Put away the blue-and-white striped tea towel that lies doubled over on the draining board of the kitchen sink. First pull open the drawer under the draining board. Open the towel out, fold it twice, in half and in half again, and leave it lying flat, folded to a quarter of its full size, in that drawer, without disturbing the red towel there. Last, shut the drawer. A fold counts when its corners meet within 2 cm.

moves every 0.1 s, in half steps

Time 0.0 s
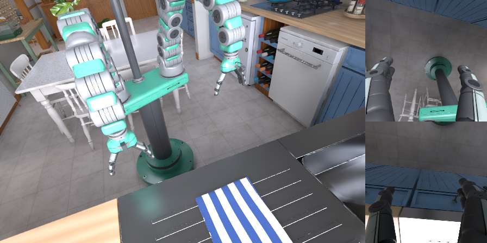C540 R436638363500600500588500548126t500425646i512574647m488574647e415535413 L539626453500600500412500452126t500575645i512426647m488426647e509526500

hold
hold
R502502499500502500500
R506506500498506501500
R508508500498512501500
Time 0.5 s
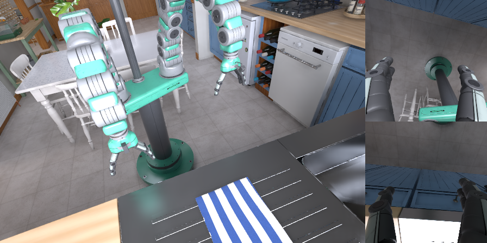C540 R437638363500600499589500546126t500425646i512574647m488574647e416536413 L539626453500600500412500452126t500575645i512426647m488426647e509526500

R513510501498516501500
R516514500496520501500
R523516500494524502500e517508504
R525518500494528500500e515510502
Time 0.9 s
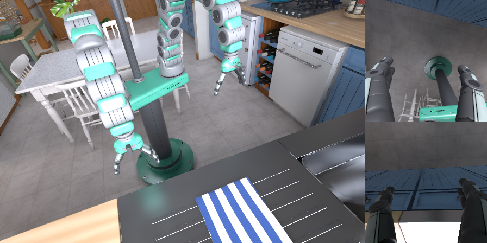C540 R441642363499600496595502530126t500425646i512574647m488574647e419537414 L539626453500600500412500452126t500575645i512426647m488426647e509526500

R529520501494532500500e520510505
R530522503492534500500e525512508
R534524506491536498500e529512509
R536526505491540496500e530514511
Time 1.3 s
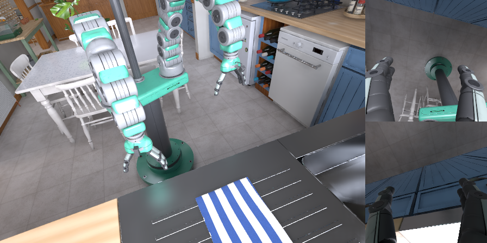C540 R448647363498600491600502504126t500425646i512574647m488574647e424540415 L539626453500600500412500452126t500575645i512426647m488426647e509526500

R539528506491542496500e532516510
R540528510490542494500e532516512
R544528511490542492500e533516514
R544528511490544492500e533516514
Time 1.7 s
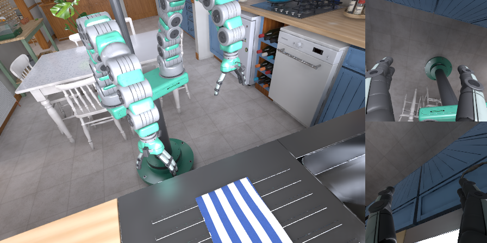C540 R457653365498599485596498472126t500425646i512574647m488574647e432543417 L539626453500600500412500452126t500575645i512426647m488426647e509526500

R547528513489544490500e535516516
R547528515491544488500e533516516
R546528517493544487500e533516516
R546528519493542487500e531516517
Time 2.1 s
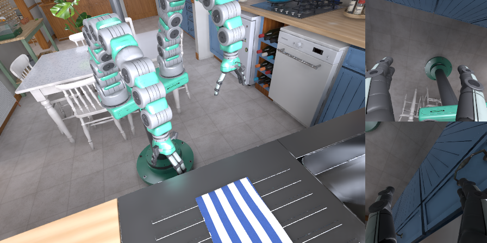C540 R467659369500598479581488443126t500425646i512574647m488574647e439547421 L539626453500600500412500452126t500575645i512426647m488426647e509526500

R546526519492540486500e529516517
R543526522494538485500e527516518
R540524521496536485500e527514518
R540522521496534485500e525514516
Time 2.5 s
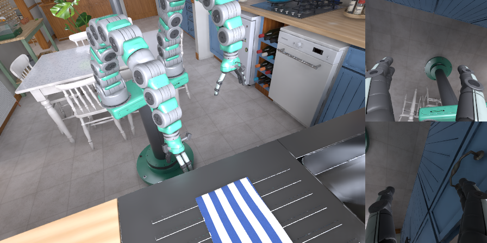C540 R476664373504597474561477424126t500425646i512574647m488574647e446551424 L539626453500600500412500452126t500575645i512426647m488426647e509526500

R537520522496532486500e522512515
R534518520498528486500e520512513
R529516517499524488500e518510512
R525514516499522490500e513508511
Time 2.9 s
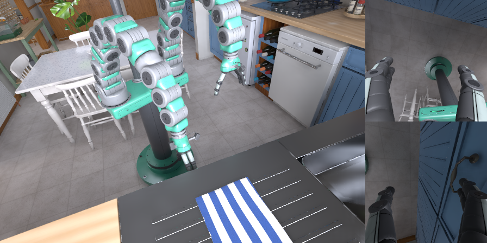C540 R483668377508596472542471414126t500425646i512574647m488574647e450553428 L539626453500600500412500452126t500575645i512426647m488426647e509526500

R521512517499518490500e511508510
R516510512500514492500e508506508
R513508509500510494500e506504507
R508504506499506496500e503502503
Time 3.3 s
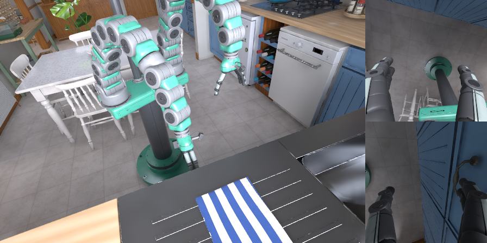C540 R487670380510595471532469410126t500425646i512574647m488574647e453555430 L539626453500600500412500452126t500575645i512426647m488426647e509526500

R503502503e501500502
hold
R500500500
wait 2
R500500494502500499500t500505500i500495500m500495500
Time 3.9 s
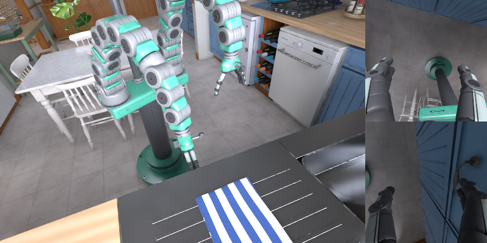C540 R487670380510595471531469410126t500425646i512574647m488574647e453555430 L539626453500600500412500452126t500575645i512426647m488426647e509526500

R503502489504500501500t500511500i500489500m500489500
R506504482504500501500t500506502i500495501m500495501
R507504478505500503500t500499499i500500499m500500499
R506502474507500502500t500501499i500498499m500498499
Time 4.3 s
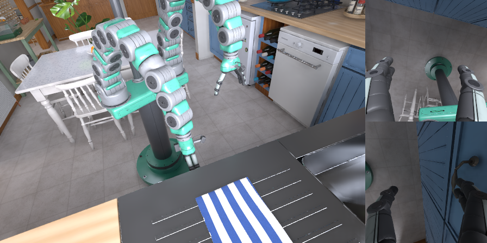C540 R488671376508596475532473409119t500431646i512567647m488567647e452557425 L539626453500600500412500452126t500575645i512426647m488426647e509526500

R508502473506500500500t500502499
R509510471t500504500
R508518467501500502500t500508502i500494502m500494502
R508524469t500518502i500486502m500486502
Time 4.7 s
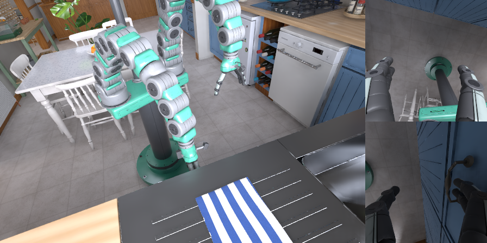C540 R490673369508597477532476408107t500438647i512561647m488561647e453561419 L539626453500600500412500452126t500575645i512426647m488426647e509526500

R508530475t500499500i500499500m500499500
R506536484498500499500t500495498i500504499m500504499
R504538493
R502532499
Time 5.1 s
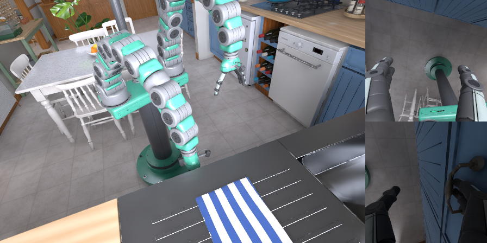C540 R491681366508597476532475409108t500436646i512562647m488562647e455567415 L539626453500600500412500452126t500575645i512426647m488426647e509526500

R500522500
R500510500
R500502500
hold
hold
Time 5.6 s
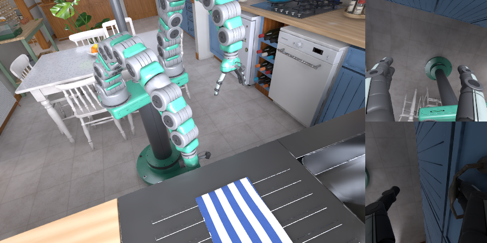C540 R491683366508597476532475409109t500436645i512562647m488562647e456569415 L539626453500600500412500452126t500575645i512426647m488426647e509526500

R497500505 L501498496t500494500i500506500m500506500
R495500514 L501494487498500499500t500489500i500511500m500511500
R492498525502500499500 L502488477493502498500t500488500i500512500m500512500
R489500536 L506484467491502496500t500490500i500511500m500511500
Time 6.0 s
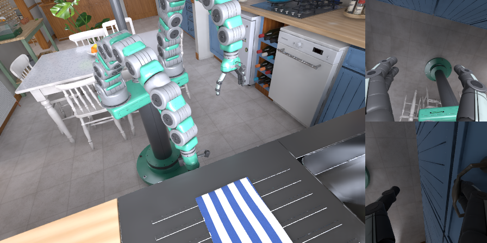C540 R490682369508597476532475409112t500436645i512565646m488565646e455568416 L540625451501600498412500453112t500565646i512436647m488436647e509525499

R482500556502500501500 L507480457488502495500t500493500i500511500m500511500
R474500577505500503500i500492502m500492502 L509478448486504493500t500494500i500511500m500511500
R468498593i500488503m500488503 L509476440484504494500t500495500i500511500m500511500
R466498602504500501500i500489502m500489502 L508476436484504494500t500494500i500511500m500511500
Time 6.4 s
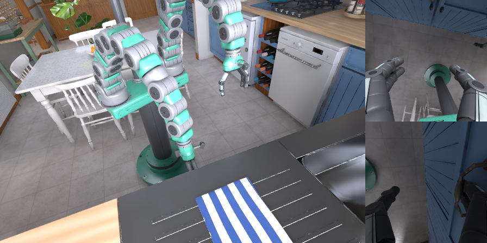C540 R485682383508597478532477408115t500436645i512568645m488568645e454563424 L542620439505599488411499455091t500557646i512449647m488449647e508525497

R464500607505500503500i500489502m500490502 L510476433482504492500t500493500i500511500m500511500
R464498608505500503500i500490502m500490502 L511476431481504490500t500492500i500511500m500511500
R464498608507500502500 L512478427481504490500t500491500i500512500m500512500
R462500607509500504500i500493502m500493502 L512482425479504491500t500491500i500512500m500512500
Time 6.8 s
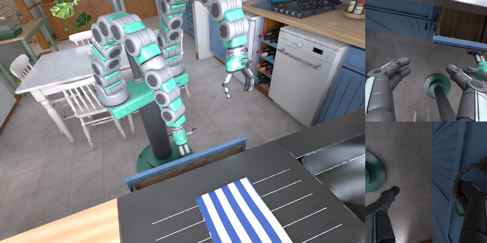C540 R478682405507598481532480408110t500436645i512563646m488563646e453557439 L544615424510597476409499458069t500548646i512462647m488462647e508526493

R465496606509500504500 L511488423477504491500t500491500i500512500m500512500
R464496608511500503500 L512494420477504491500t500491500i500512500m500512500
R465494606514500505500 L513498416477506490500t500490500i500506500m500506500
R465494606516502504500m500495501 L513500414477506490500t500488500i500505500m500505500
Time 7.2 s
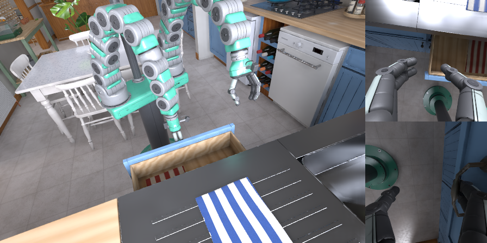C540 R470681428504599487533486407108t500436645i512561647m488561647e451552451 L547613407515591462408499461045t500537646i512475647m488475647e508530487

R468494599514502505500i500495501m500496501 L513502414477504490500t500487500
R468494593514500505500i500496501 L514504418477504490500t500497499i500504499m500504499
R474494577511500503500m500497501 L512506427479504491500t500490496i500509497m500509497
R480496559509500504500i500497501 L509508438482504492500t500497499i500501499m500501499
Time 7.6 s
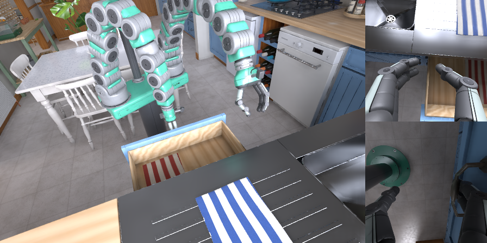C540 R463679447502600495533495406108t500436645i512561647m488561647e448549459 L551613389519583448406500465031t500527645i512479646m488479646e510537479

R486498541507500502500 L505510457486504495500t500491498i500504499m500504499
R492498525504500501500i500498500m500498500 L506506474491502496500t500489498i500506499m500506499
L503504487t500501501i500496501m500496501
hold
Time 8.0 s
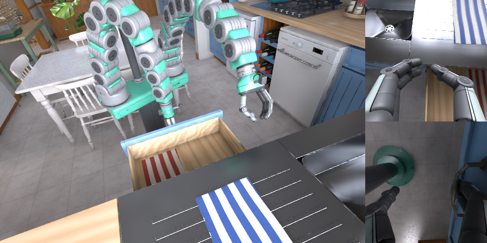C540 R461679453501600498533498406109t500436645i512562647m488562647e447548462 L552614382520579443406500466016t500517643i512484645m488484645e510541476

Rm500499500
Ri500499501 Lt500503501i500497501m500497501
Rt500504500i500499500
R499490498500500500500t500509500i500500499m500501500
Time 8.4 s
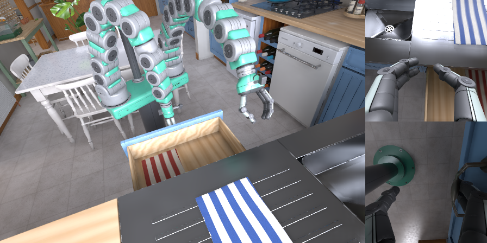C540 R461679453501600498533498406108t500437645i512562647m488562647e447548461 L552614382521579442406500466029t500524645i512477647m488477647e510540477

R501478498t500512500i500501500
R503460495500502500500t500510500
R504442493498506499500t500507500
R505422488495512497500t500504500
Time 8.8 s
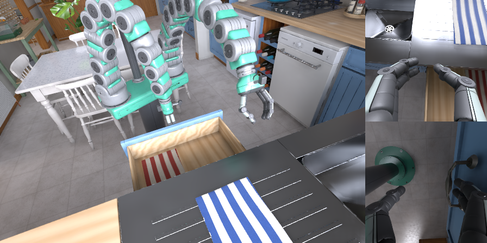C540 R462671452501600498531498405098t500449645i512563647m488563647e442542463 L552614382521579442406500466030t500524645i512477647m488477647e510540476

R503408487493516498500t500503500
R506398482491522496500t500503500e448432547
R509394477491524496500i500502499
R516402467490526494500t500503500
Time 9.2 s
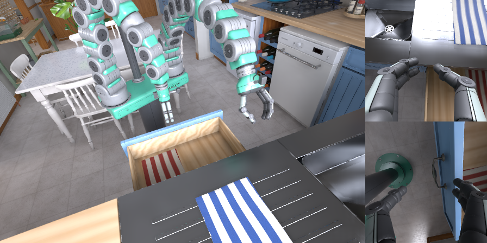C540 R462650448504600492516491402094t500452645i512563647m488563647e431527473 L552614382521579442406500466030t500524645i512477647m488477647e510540476

R522416457490526494500
R533440442492528492500t500502500
R544458424491528490500
R552474412491528490500t500501500
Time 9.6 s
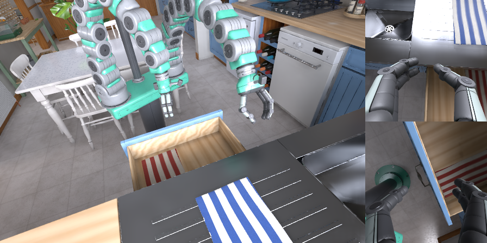C540 R470635436508598485496485401092t500454645i512564646m488563647e430521475 L552614382521579442406500466030t500524645i512477647m488477647e510540477

R555484409493528489500t500501500
R558484404493528487500
R556484405492530486500t500496501i500494501m500495501
R558486404492530486500t500491500i500497500m500498500
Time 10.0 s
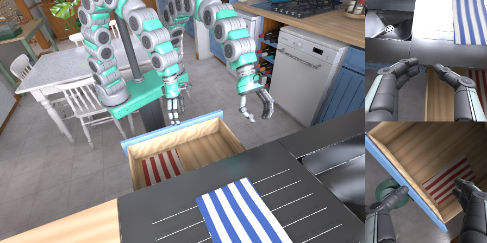C540 R482631416512597479473482405092t500454645i512563646m488562647e438524466 L552614382521579442406500466030t500524645i512477647m488477647e510540477

R556486407490528486500t500497500i500492500m500493500
R558486404490528486500t500504500i500489500m500490500
R558488404492528486500t500506500i500488500m500489500
R558484404490528486500t500505500i500488500m500489500
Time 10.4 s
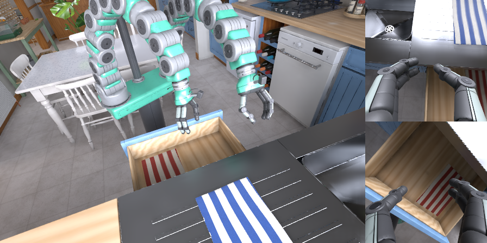C540 R493628399515595472455481413085t500452646i512554647m488554647e447529456 L552614382521579442406500466030t500524645i512477647m488477647e510540477

R558486404490528486500i500488500m500489500
R558486404492528486500t500502500i500488500m500489500
R558486404492528486500t500504500i500488500m500489500
R560486404490530486500t500506500i500488500m500488500
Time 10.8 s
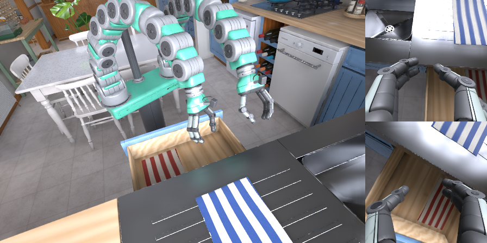C540 R507624376517592463434483427066t500456646i512538647m488540647e455536445 L552614382521579442406500466030t500524645i512477647m488477647e510540477

R558488404490530486500t500508500i500488500m500488500
R556490407492526486500t500511500i500494500m500488500
R553496410493524487500t500512500i500495500m500494500
R548508413493518489500t500503499m500497499
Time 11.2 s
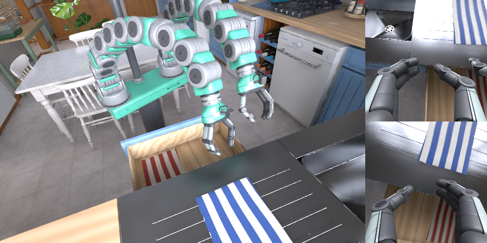C540 R519622357516588456419486443043t500468646i512529647m488527647e462548429 L552614382521579442406500466030t500524645i512477647m488477647e510540477

R540522422496512493500t500512497i500487497m500489497e523570430
R530534430497506495500t500503500i500498500m500498500e519570439
R521538445t500505499i500497499m500497499
R514530459t500499501i500504501m500504501 L500500500
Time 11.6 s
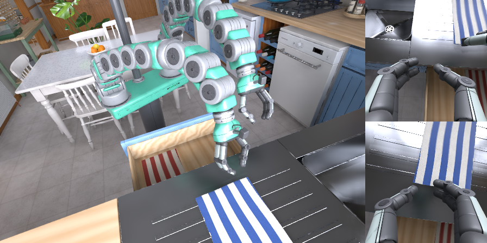C540 R526627342516587453416488448031t500474645i512523646m488523646e466564415 L551614382521579442406500466030t500524645i512477647m488477647e510540476

R510522475
R505510486
hold
hold
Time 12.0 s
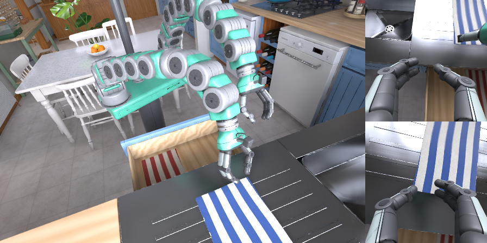C540 R527630339517587453416488447034t500474645i512525646m488525646e467569412 L552614382521579442406500466030t500524645i512477647m488477647e510540477

R498502501
R500504500
R502512493
R505520488
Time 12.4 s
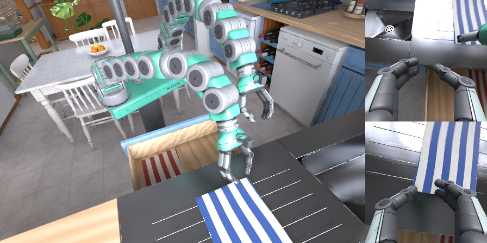C540 R527631338517587453416488447034t500474645i512525646m488525646e467570412 L552614382521579442406500466030t500524645i512477647m488477647e510540477

R504530484
R506530484
R505526488
R503516495
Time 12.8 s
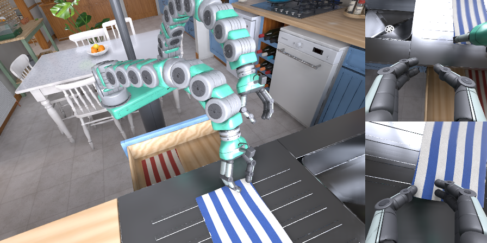C540 R528637335517587453416488447034t500474645i512525646m488525646e468576409 L552614382521579442406500466030t500524645i512477647m488477647e510540477

R500510500
R498510499t500499501
R498510499
hold
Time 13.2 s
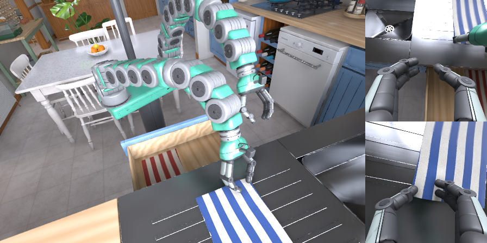C540 R529637335517586453416488447033t500475645i512525646m488525646e468576409 L552614382521579442406500466030t500524645i512477647m488477647e510540477

Rt500498501
R498508499t500498502m500499501
R498506499
hold
R500506500t500498501
hold
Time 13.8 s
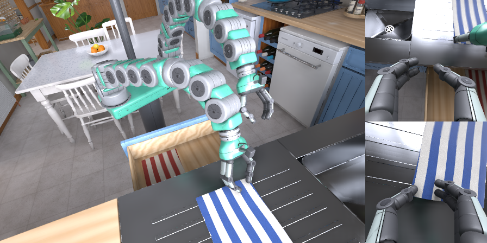C540 R528637335517587453416488447033t500475646i512525646m488525647e468575409 L552614382521579442406500466030t500524645i512477647m488477647e510540477

hold
Rt500506500i500496501m500494500
Ri500496500
Rt500506499i500495500m500494499
Rt500506500i500495500m500493500
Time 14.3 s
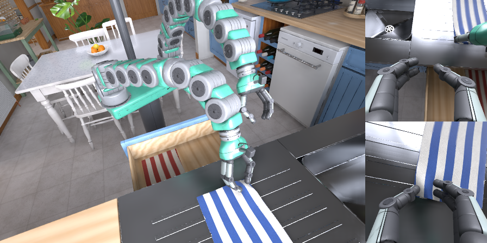C540 R528637335517586453416488447025t500480646i512521647m488522647e468576409 L552614382521579442406500466030t500524645i512477647m488477647e510540477

Rt500506500i500495500
Rt500505500i500495500m500494500
R500506500t500506500i500495500m500499500
Rt500506500i500495500m500500499
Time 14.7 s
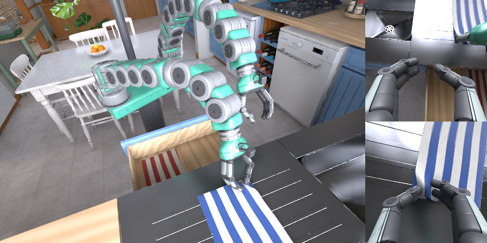C540 R528637335517586453416487447014t500486646i512516647m488518647e468576409 L552614382521579442406500466030t500524645i512477647m488477647e510540477

Rt500506500i500495500
Rt500506500i500495500
Rt500506500i500495500
Rt500506500i500495500m500500501
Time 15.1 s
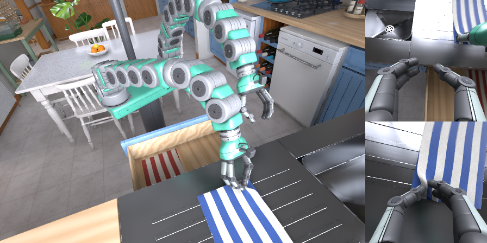C540 R528637335517586453416487447006t500492646i512510647m488519646e468576409 L552614382521579442406500466030t500524645i512477647m488477647e510540477

Rt500506500i500495500
Rt500505499i500494499
Ri500493499
Ri500492499
Rt500509496i500493497m500495499
Rt500519490i500486493m500488496
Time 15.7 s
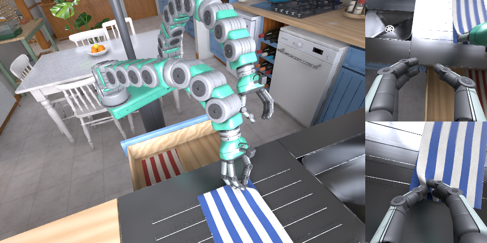C540 R528637335517586453416487447002t500495647i512508649m488519647e468576409 L552614382521579442406500466030t500524645i512477647m488477647e510540477

Rt500528483i500478488m500480493
Rt500529481i500476487m500479492
Rm500482493
hold
hold
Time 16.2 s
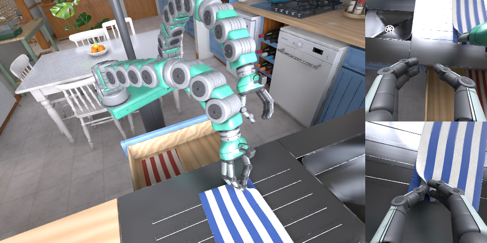C540 R528637335517586453416488447000t500497646i512510648m488513645e468576409 L552614382521579442406500466030t500524645i512477647m488477647e510540477

R500504500501498502500
R500502500499494504500
R500502500499492504500
R500502500499490504500t500527482
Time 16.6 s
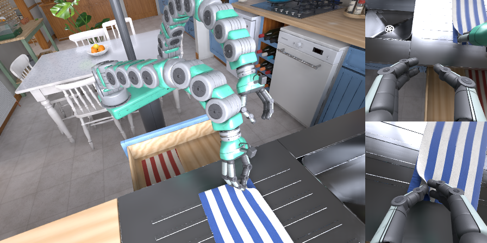C540 R528637335517587453419485444000t500497646i512510648m488513645e469576409 L552614382521579442406500466030t500524645i512477647m488477647e510540477

R500502500498486507500
R500502500498488507500
hold
R500500500
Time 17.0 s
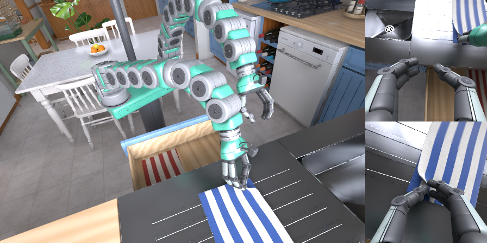C540 R528637335517587453423482439000t500497646i512510648m488513645e468577409 L552614382521579442406500466030t500524645i512477647m488477647e510540477

R500500500500498500500
hold
hold
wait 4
R498492499
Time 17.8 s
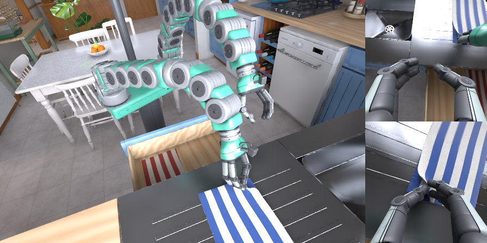C540 R528637335517587453423481438000t500497646i512510648m488513645e468576409 L552614382521579442406500466030t500524645i512477647m488477647e510540477

R496482499
R493470498
R491464496
R491468496
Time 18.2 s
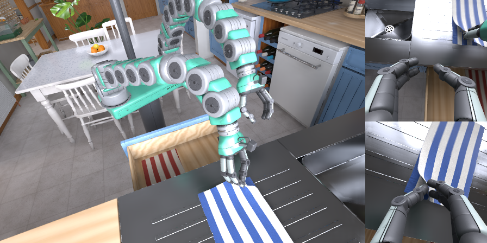C540 R527630335517586453423482438000t500497646i512510648m488512645e467573409 L552614382521579442406500466030t500524645i512477647m488477647e510540477

R493478498
Re499506496
R500498500
hold
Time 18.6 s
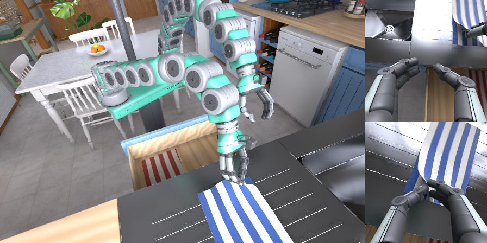C540 R526628335517587453424481438000t500497646i512510648m488512645e466573408 L552614382521579442406500466030t500524645i512477647m488477647e510540477

hold
R500498500
hold
hold
hold
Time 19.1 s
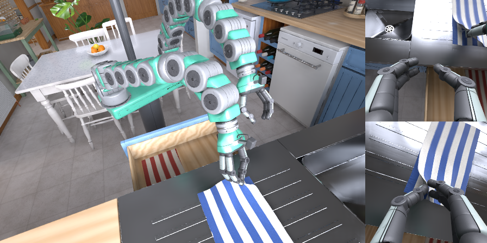C540 R526628334517587453423482438000t500497646i512510648m488512645e466573408 L552614382521579442406500466030t500524645i512477647m488477647e510540476

R495494497499500496500 L497502495
R489486497500502492500 L493504487
R476478494502502483500e451454500 L486508477
R471470493502502475500e435440504 L482510470
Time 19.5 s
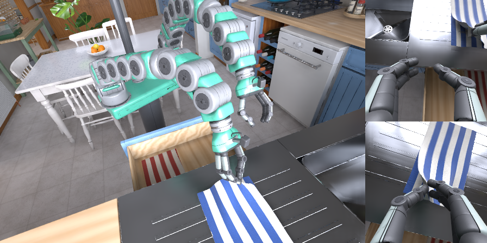C540 R523624333524585453421489439000t500497646i512510648m488512645e461567408 L549616378521579443406500466030t500524645i512477647m488477647e509542474

R460462490503504470500 L478512462
R458458490502506468500 L476516457
R451462488502510468500 L472524449498500501500
R448468489505514472500t500521486i500482490m500488495 L468524440498502499500
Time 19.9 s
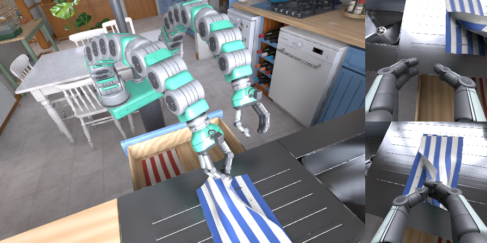C540 R514616331540578452417508444000t500503643i512503646m488511644e448552412 L544620369520579442406500466030t500524645i512477647m488477647e507548466

R445474487510522477500 L461522429495502497500
R446486489513526480500 L455530423496502499500
R441488488514532484500 L454530417496504499500
R441490488515534486500 L451532416495504497500
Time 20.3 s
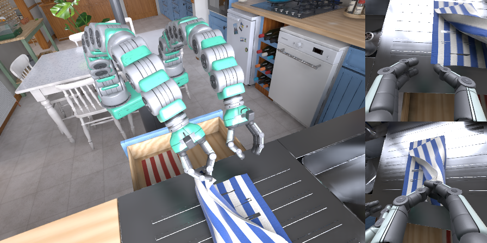C540 R502613328541577451410525464000t500503643i512503646m488510644e440545413 L535625351520578440405500469030t500524645i512477647m488477647e502560454

R445496487515532488500 L455528421493504498500
R452498490513528488500 L461526429
R463496493510520491500 L472518449496502499500
R476496496507514496500 L479514466
